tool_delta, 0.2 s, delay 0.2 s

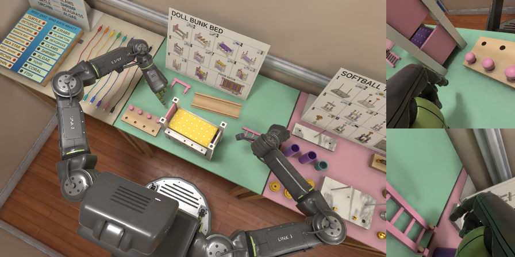R 337 999 268, 38 91 -18, 43 0 90, 43, tips 15 7 125, 15 87 125, 6 44 75, -10 40 66, -22 39 60. L -168 999 489, 0 100 0, -58 0 82, 70, tips 15 11 123, 15 -103 125, 6 -43 74, -10 -40 66, -21 -39 59. Base. Camera 1829, -1 95 31, 100 1 0

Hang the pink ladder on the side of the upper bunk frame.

R503500509500499500499t500500499i500500500m500500500r500500500l500500500 L500500500500500500501t500500500i500498500m500500500r500500500l501500500 B500500500
